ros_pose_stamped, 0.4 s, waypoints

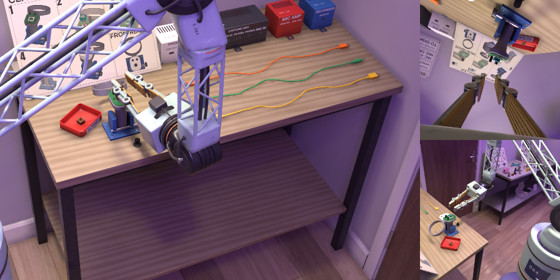R 290 -541 189, 98 15 -12, -18 95 -24, 29. Base. Camera -1044 -52 1342, 63 -36 -69, -43 -90 7
pose: {position: {x: 0.2897, y: -0.5406, z: 0.1892}, orientation: {x: -0.149, y: 0.733, z: -0.031, w: 0.663}}
gripper: {position: 0.0290}
base: {forward: 0.0000, left: 0.0000, turn_left: 0.000}

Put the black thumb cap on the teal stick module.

pose: {position: {x: 0.2837, y: -0.5428, z: 0.1872}, orientation: {x: -0.428, y: 0.725, z: -0.073, w: 0.535}}
